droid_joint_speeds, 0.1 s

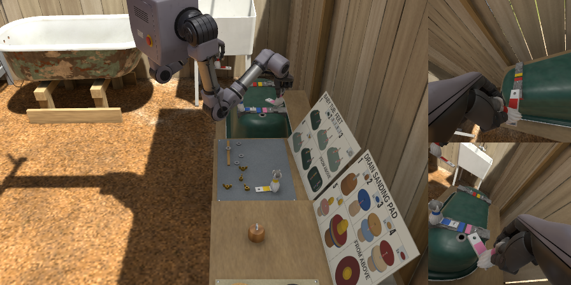R joints 4 1 121 19 -92 -26, 456 -219 204, 0 -1 -100, 85 53 -1, 12, tips 16 32 124, 21 59 125, 5 59 125, -12 43 55, -28 40 51. L joints -2 -2 126 -2 -87 -1, 434 264 213, 0 0 -100, -100 -1 0, 12, tips 14 -32 124, 21 -58 125, 5 -59 125, -12 -43 56, -28 -40 51. Torso joints 589. Base. Camera -648 -1369 1111, 43 67 -60, 83 -55 -3

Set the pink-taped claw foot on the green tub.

[0.67, -0.07, -0.76, 0.51, -0.35, -0.96, 1.00, 0.000, 0.000, 0.000, 0.000, 0.000, 0.000, 0.000, 0.000, 0.000, 0.000, 0.000, 0.000, 0.000, 0.000, 0.000, 0.00, 0.01, 0.00, 0.01, 0.00, 0.00, 1.00, 0.000, 0.000, 0.000, 0.000, 0.000, 0.000, 0.000, 0.000, 0.000, 0.000, 0.000, 0.000, 0.000, 0.000, 0.000, 0.000, 0.000, 0.000, 0.00]
